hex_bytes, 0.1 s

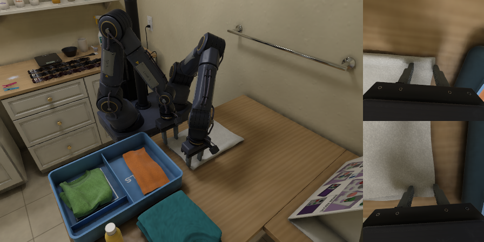R -51 712 796, 6 100 -7, -80 1 -60, 48. L 50 712 661, -5 100 7, -80 0 -59, 47. Base. Camera 733, 0 61 79, 100 0 0

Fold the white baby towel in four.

7FF80180980080080090F7FF7FF805800800800925800800800
